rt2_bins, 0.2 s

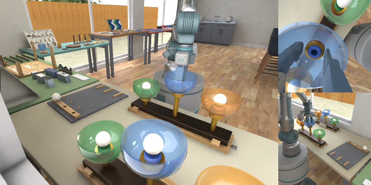R 253 293 199, -5 -3 -100, -78 -63 6, 61. Base. Camera 737 805 484, -43 -79 -44, -88 47 1

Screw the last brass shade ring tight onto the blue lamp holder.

0 134 125 126 129 128 197 81 128 128 128
